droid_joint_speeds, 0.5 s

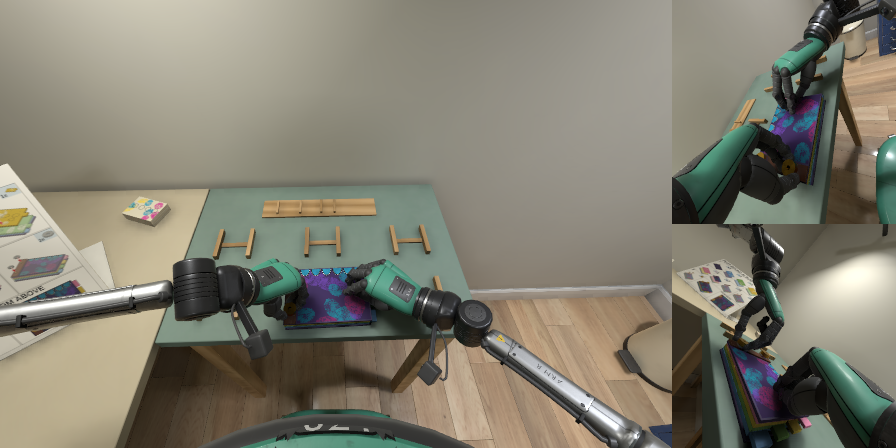R joints -7 42 -33 111 -65 19 88, 360 -33 37, 36 55 -75, 38 65 66, 0, tips 14 49 121, 23 53 126, 3 53 127, -13 47 122, -27 49 109. L joints 50 63 -86 131 30 -46 37, 324 89 46, 0 0 -100, -70 71 0, 13, tips 20 -30 124, 25 -60 126, 6 -55 124, -10 -43 56, -22 -42 51. Torso joints 333. Base. Head 0 48. Camera 96 0 566, 64 0 -77, 0 -100 0

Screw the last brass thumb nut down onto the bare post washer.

[0.00, 0.00, 0.00, 0.00, 0.00, 0.00, 0.00, 1.00, 0.000, 0.000, 0.000, 0.000, 0.000, 0.000, 0.000, 0.000, 0.000, 0.000, 0.000, 0.000, 0.000, 0.000, 0.000, 0.16, 0.02, -0.10, -0.08, 0.40, 0.20, -0.56, 1.00, -0.003, 0.000, -0.001, 0.000, 0.000, 0.000, 0.000, -0.003, 0.001, 0.000, 0.000, 0.000, 0.000, 0.000, 0.000, 0.000, 0.000, 0.000, 0.000, 0.00, 0.00]
